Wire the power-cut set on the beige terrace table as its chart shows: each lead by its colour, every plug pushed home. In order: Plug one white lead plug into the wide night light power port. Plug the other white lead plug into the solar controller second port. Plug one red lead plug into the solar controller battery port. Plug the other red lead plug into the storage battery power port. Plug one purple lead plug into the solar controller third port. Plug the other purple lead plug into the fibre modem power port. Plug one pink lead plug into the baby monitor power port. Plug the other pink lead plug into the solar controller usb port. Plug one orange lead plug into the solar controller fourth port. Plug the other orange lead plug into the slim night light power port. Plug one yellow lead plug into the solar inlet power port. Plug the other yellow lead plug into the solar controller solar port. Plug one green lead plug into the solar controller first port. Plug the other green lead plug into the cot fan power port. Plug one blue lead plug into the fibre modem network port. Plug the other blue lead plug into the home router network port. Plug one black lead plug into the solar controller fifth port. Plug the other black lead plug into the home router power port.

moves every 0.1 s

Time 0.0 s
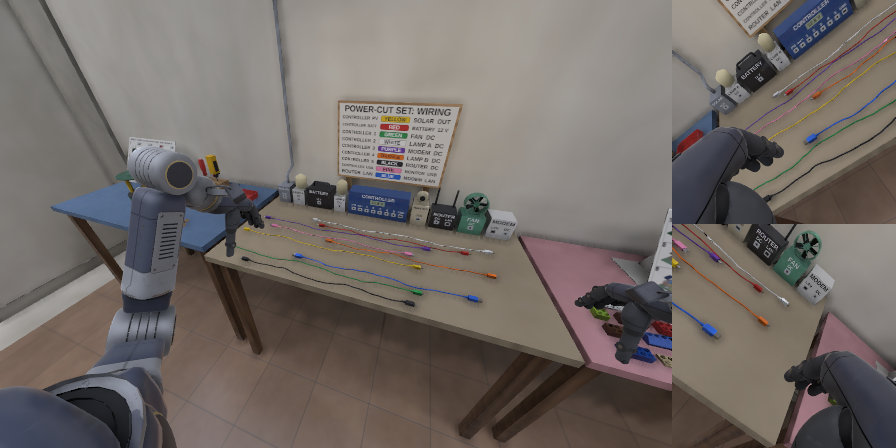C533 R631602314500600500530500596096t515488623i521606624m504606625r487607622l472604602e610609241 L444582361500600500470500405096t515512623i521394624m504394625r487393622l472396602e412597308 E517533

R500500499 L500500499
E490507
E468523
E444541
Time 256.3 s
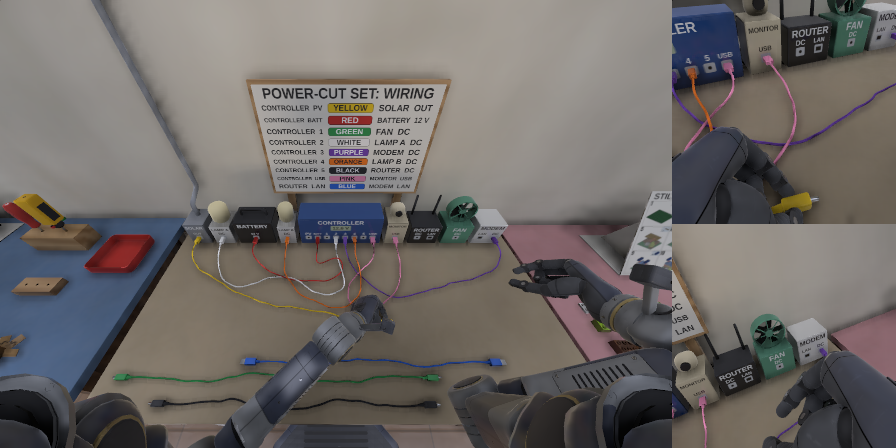C546 R595602311444570546563500578009t515530624i515564625m506543574r490540566l479539559e566631260 L533659312557582494490500401002t515466624i516442625m507456564r490459557l479460552e443635237 E500546

L483466508500494500500m500499498r500499499l500499499
L475464514500489500500
L468466519500485500500t501492498i501509497r499499499
L464471522500482500500t502490497i502511496r499499499
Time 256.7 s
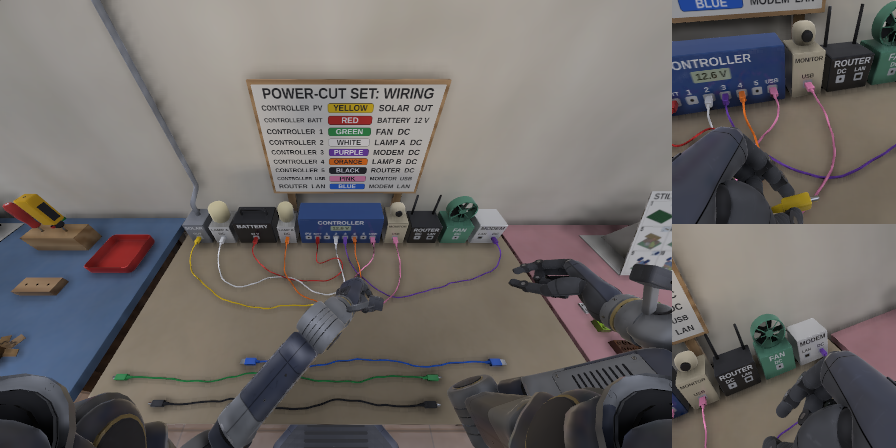C546 R595602311444569546563500578009t515530624i515564625m506543574r490540566l479539559e566631260 L522644319557582505508500400002t515466624i516442625m507455563r490458556l478459551e443635239 E500546

L464477523500481500500t502488496i502512495
L465482524500481500500t502487495i502513495
L466487524500481500500t502485495i503514495
L468490523500480500500t501487496i502513496
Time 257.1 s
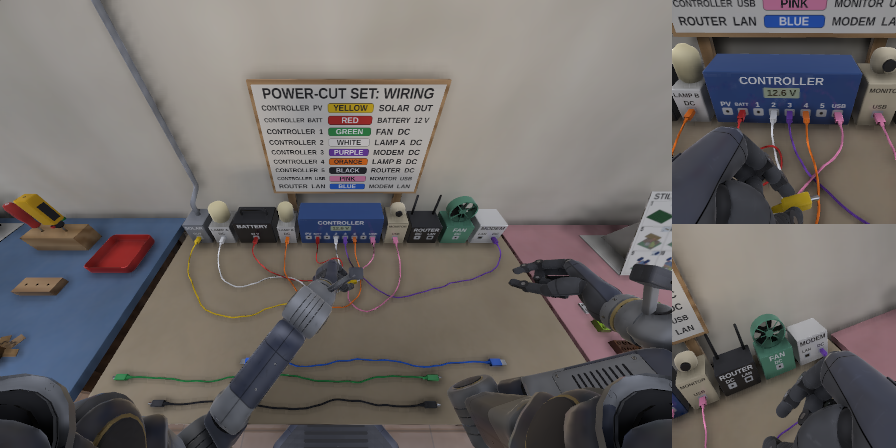C546 R595602311444570546563500578009t515530624i515564625m506543574r490540566l479539559e566631260 L507637331554582521537500407001t515465624i517443625m507455563r490457556l478459551e441635245 E500546

L469492523500480500500t501489496i502511496
L471494523500481500500t501494499i500506498l500499499e492497523
L472497522500481500500l500499500e492496524
L473499521500481500500
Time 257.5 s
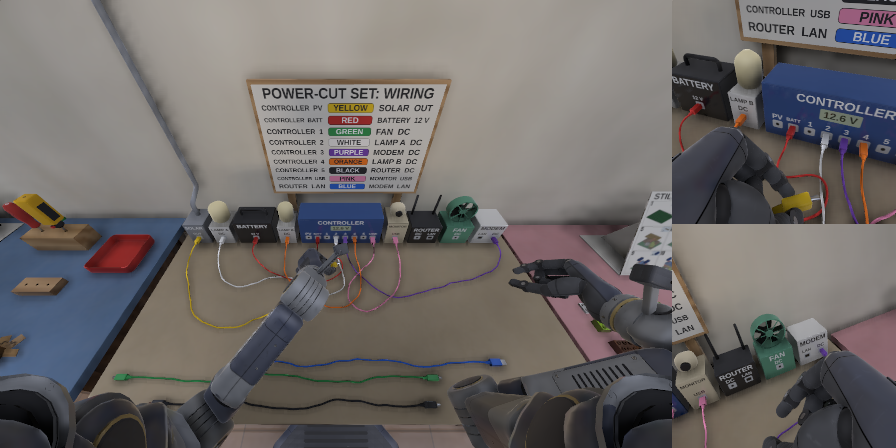C546 R595602311444570546563500578009t515530624i515564625m506543574r490540566l479539559e566631260 L494635341545582536562500422002t515466624i516442625m507455563r490457556l478458551e438633254 E500546

L475500521500481500500t501493498
L477501521500481501500m500500501l501501500
L478502521500480501500
L480504520500480500500
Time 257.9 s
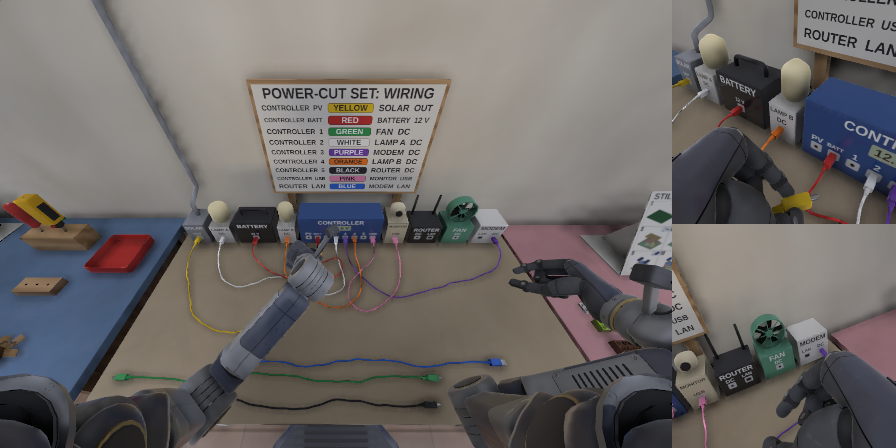C546 R595602311444570546563500578009t515530624i515564625m506543574r490540566l479539559e566631260 L483635351533582548582500443002t515466624i516442625m507455563r490457556l478459551e437631264 E500546

L482506519500481500500
L483507519500481500500
L484508519500481500500
L487510519500481500500
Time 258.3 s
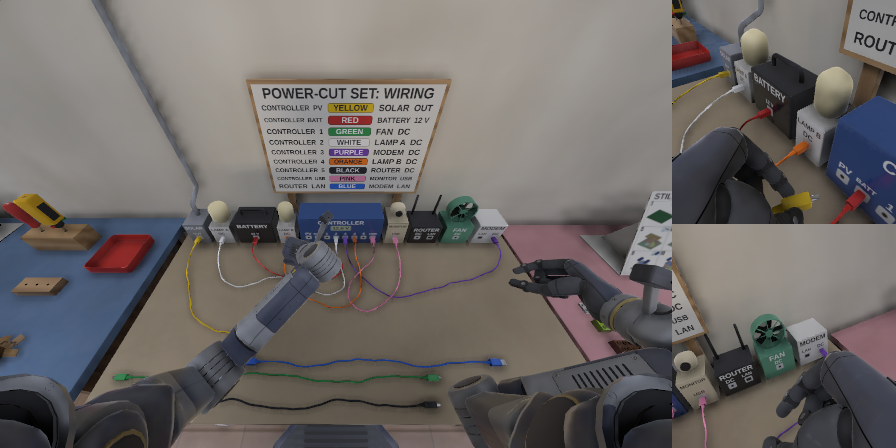C546 R595602311444570546563500578009t515530624i515564625m506543574r490540566l479539559e566631260 L476639360518582555595500469002t515466624i516442625m507455564r490457556l478459551e440628273 E500546

L489511518500481500500
L491513518500481500500i501508498
L494516518500481500500i501507498
L497517517500483500500r500500501
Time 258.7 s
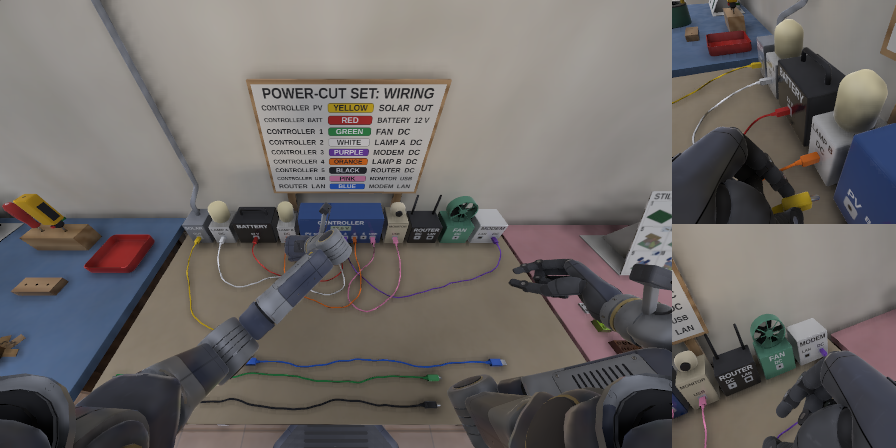C546 R595602311444570546563500578009t515530624i515564625m506543574r490540566l479539559e566631260 L472646369502582558600500498002t515466624i516442626m507455564r490457556l478459551e445623283 E500546

L500518515500486500500t501492497i502509497e516485521
L502518513500491500500t501490497i502510497m500500499r500499500
L505517511500496500500t501488496i502512496
L506514508t502487496i502513495l500499500
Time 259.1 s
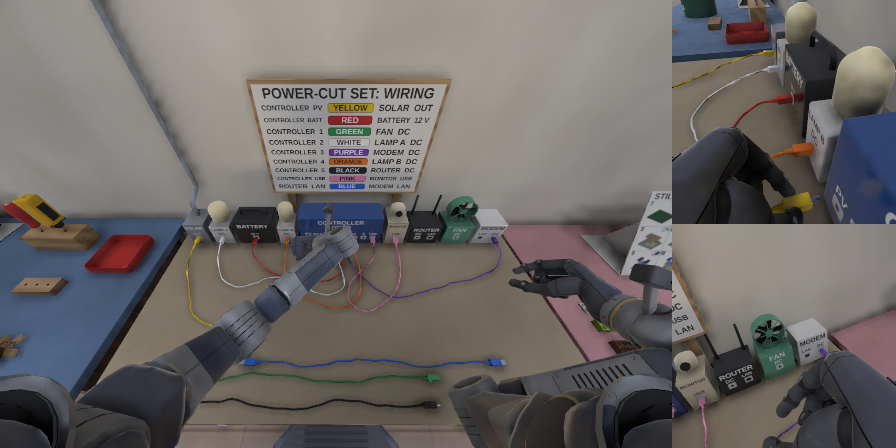C546 R595602311444570546563500578009t515530624i515564625m506543574r490540566l479539559e566631260 L473653375495582557600500509001t515465624i516443626m507455563r490457556l478459551e452617290 E500546

L505510505t502485495i502515494
L504507502t502487496i502513495
Lt501492497i501507497r500500499
L500500500t501494498i501505498
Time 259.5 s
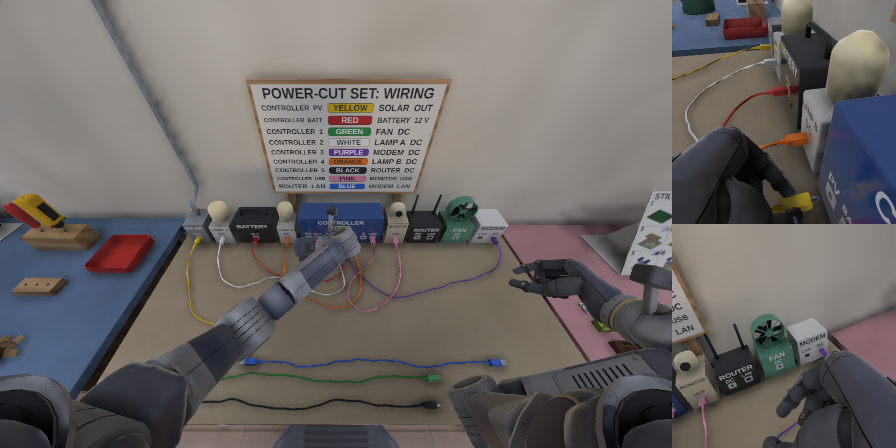C546 R595602311444570546563500578009t515530624i515564625m506543574r490540566l479539559e566631260 L475656376495582557600500509002t515466624i516442625m507455563r490457556l478458551e454616291 E500546

hold
Li500507498m500500501r500500501
L499499501499500500500
L499499505496499500500
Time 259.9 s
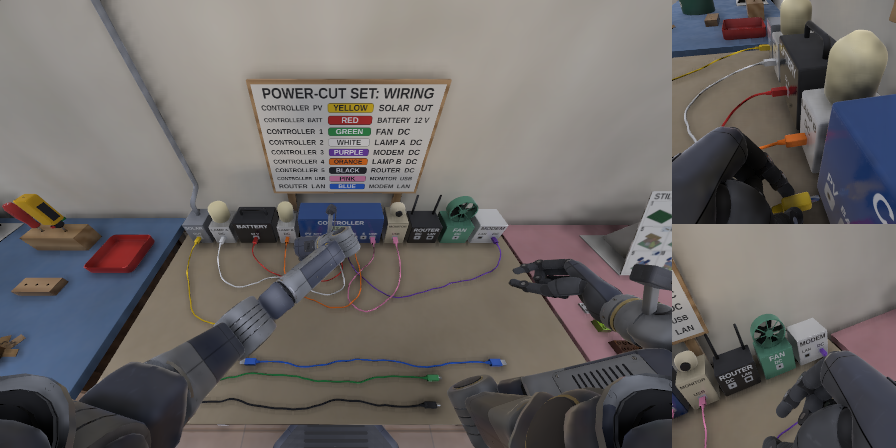C546 R595602311444570546563500578009t515530624i515564625m506543574r490540566l479539559e566631260 L474656377495583556600500509002t515466624i516442625m507455563r490457557l478458551e454616291 E500546

L500499507496499500500
L500499505
L499499503
L499499503
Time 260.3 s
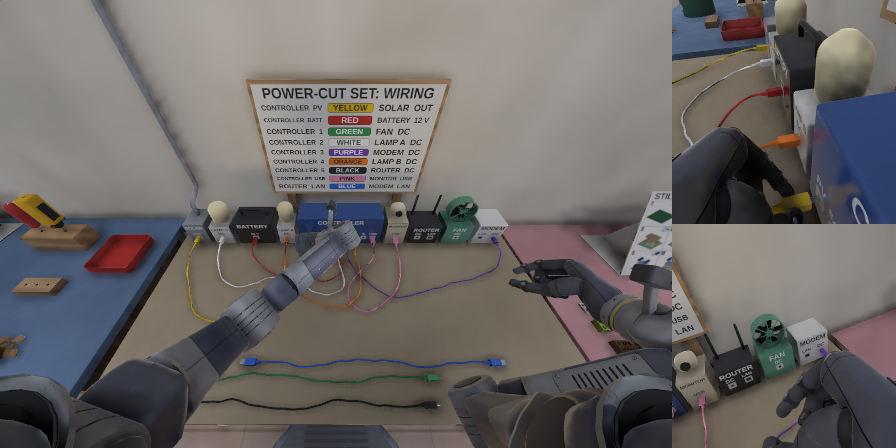C546 R595602311444570546563500578009t515530624i515564625m506543574r490540566l479539559e566631260 L474656379494584554599500510002t515466624i516442625m507455563r490457557l478458551e456613294 E500546

L499499503
L500499502
Lt502493498l501501500
L500500500500500500500t503491498i502510497r500500499
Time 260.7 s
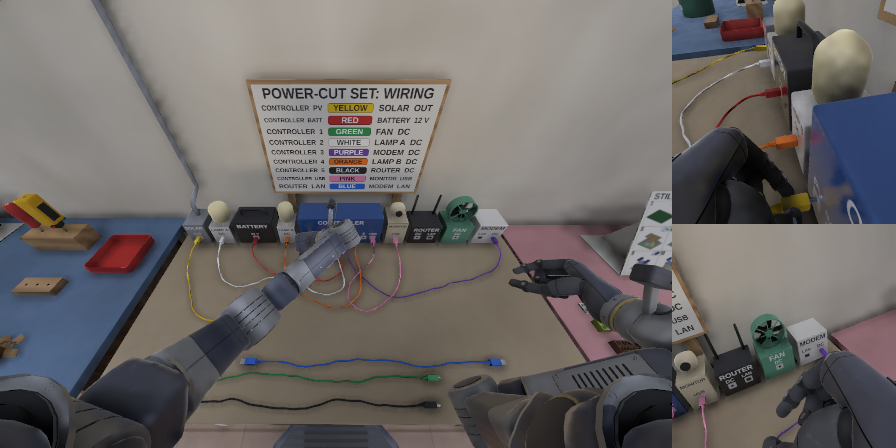C546 R595602311444570546563500578009t515530624i515564625m506543574r490540566l479539559e566631260 L475656380494584554599500510002t514465623i516442625m507455563r490457557l478458551e457612295 E500546

Lt503490497i502511496m499500499
L500500501500499500500t503484494i503518493m499500500
L500500503500498500500t504478491i504524489
L501499504500496500500t504476490i505525488
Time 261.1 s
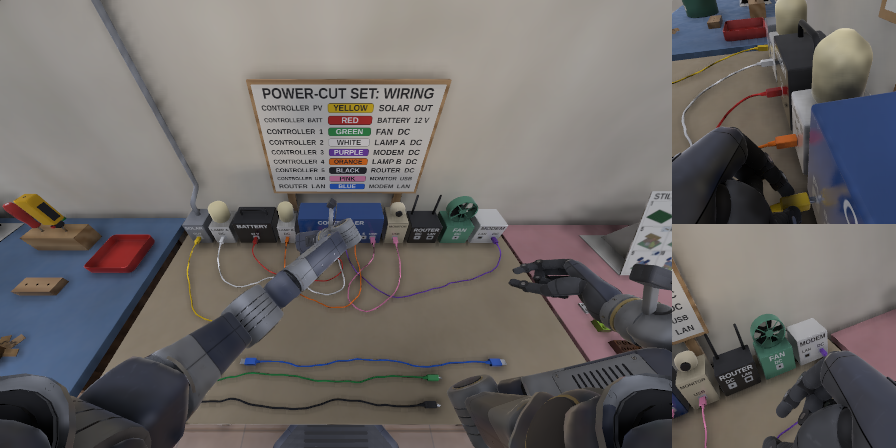C546 R595602311444570546563500578009t515530624i515564625m506543574r490540566l479539559e566631260 L475656380493585553599501513000t514464623i516442625m506455563r490457556l478459551e458611296 E500546

L501499505501495500500
L501499507501495500500i504526488m500499499l500499500
L501500508501495499500
L502500508501495499500
